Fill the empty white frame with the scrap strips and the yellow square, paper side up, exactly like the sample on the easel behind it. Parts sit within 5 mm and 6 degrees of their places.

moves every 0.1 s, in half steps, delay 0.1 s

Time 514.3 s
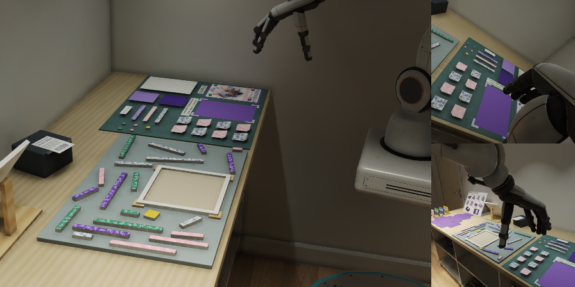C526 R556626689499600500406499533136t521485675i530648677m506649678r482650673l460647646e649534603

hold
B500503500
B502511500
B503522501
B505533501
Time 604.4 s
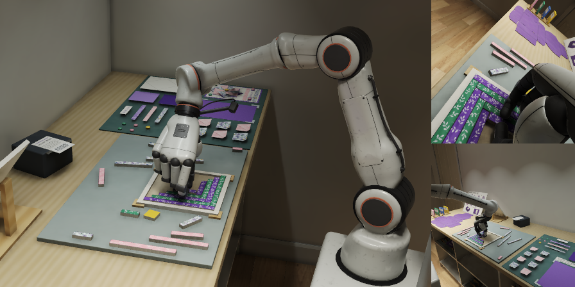C526 R488688569500600500479500402001t524549655i526579657m509564588r486561580l469559573e573586554

Rt500504499i500497499
R501500499t500501500i500499500
Rt500499500i500501500
R503498500t500498500i500502500
R503492500t500497500i500503500
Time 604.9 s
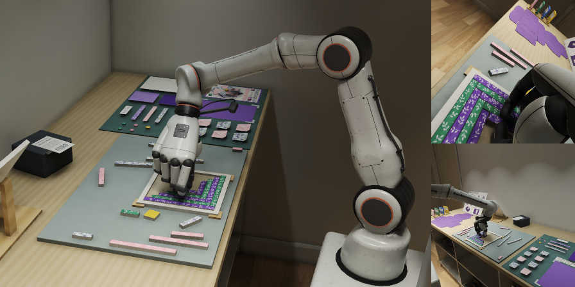C526 R488688569500600500479500402001t524549655i526579657m509564588r486561580l469559573e573586554

R501486501t500496500i499504500
R500482500t500492500i499510500m500498507r500499502l500499502
R499478499t500495500m500497510r500497509l501497508
R488476489m499499512r500498506l500498505
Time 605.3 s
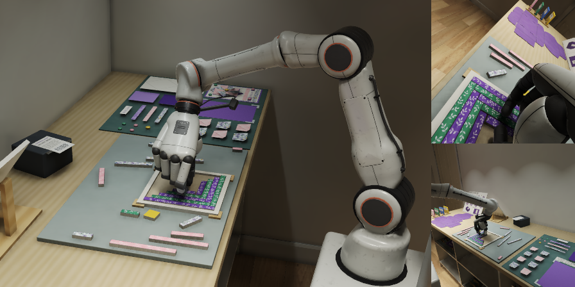C526 R488685569500600500479500402011t524543655i525587657m509562592r486560581l469558574e574586554

R471478475m499500509r500499504
R448486456m500501506r500500503l501498504
R431494442500498500500
R420502434m500500502r500500503
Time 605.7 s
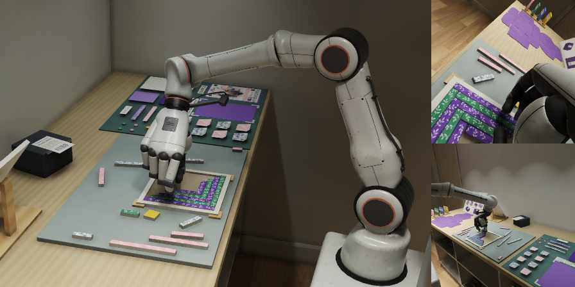C526 R480681562500600500479500402014t524541655i525591657m509562604r486558588l469555581e571586553

R420508434r500500503l501500502
R424514438500498503500r500500503
R437518447l500501502
R453520460r500499502
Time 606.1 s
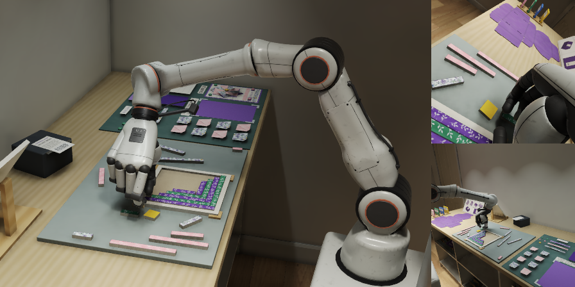C526 R463684548502600500481501402014t524541655i525591657m509562605r486558592l470555584e560592551

R471518475
R487510490
R497504500
R501498501
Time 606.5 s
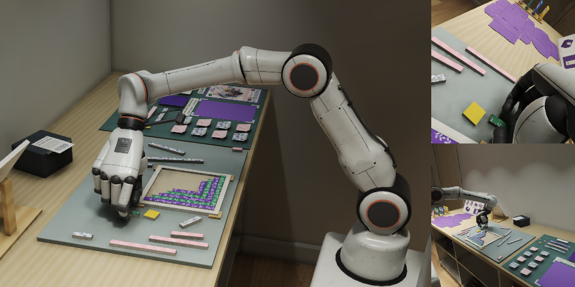C526 R457687543501600500481501402014t524541655i525591657m509562605r486557594l470555585e554596550

hold
hold
hold
R503502500t500505500i500495500
R503506500
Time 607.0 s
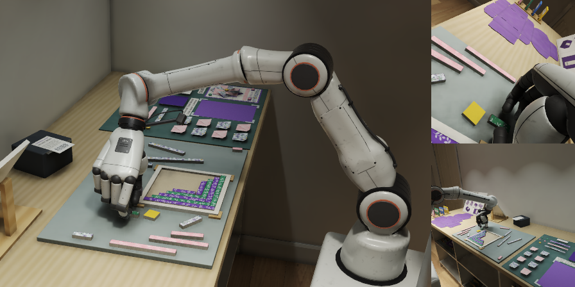C526 R457687543500600500480500402014t524541655i525591657m509562605r486557594l470555585e554595550

R503508500i500494500
R503510500t500503499i500494499
Ri501494499
R503502500t500503500i501494500
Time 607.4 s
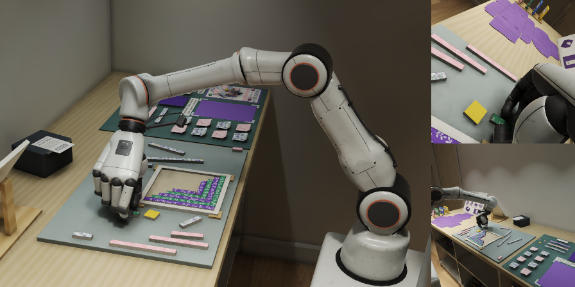C526 R457689543500600500480500402006t524546655i525585657m509562605r486557594l470555585e554596550

R501500501t500503500i500495500
Rt500504500i500495500
Rt500504500i500499500
R501498501t500501499i500498499
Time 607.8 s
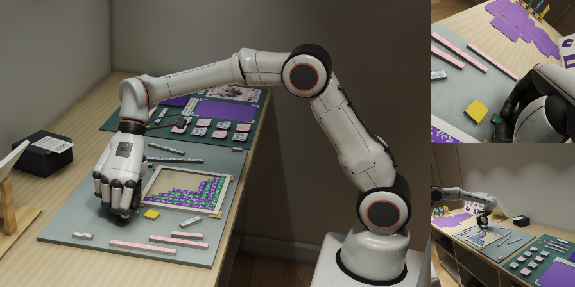C526 R457690543500600500480500402000t524549655i526580657m509561605r486557594l470555585e554596550

Rt501503498i501496497m500500498r500500498l501500498
Rt501504497i501493496m500500495r500500496l501501496
Rt501505497r500500496
R503496500t501507497m500500495r500500496l501501496
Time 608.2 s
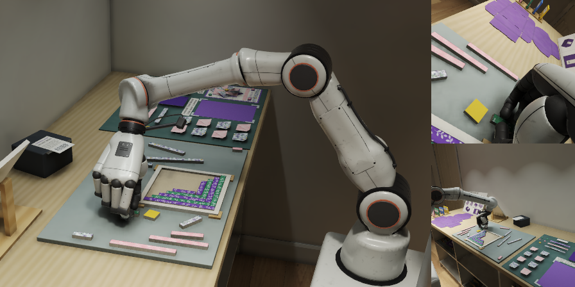C526 R457690543500600500480500402000t524549655i526580657m509562604r486557593l470555584e554596550

R503492500m500500496r500500496l501501496
R501484501m500500496r500500496
R503476503500502500500m500500496r500501496l500501497
R511472508500512500500m500500496r499501496l500501497
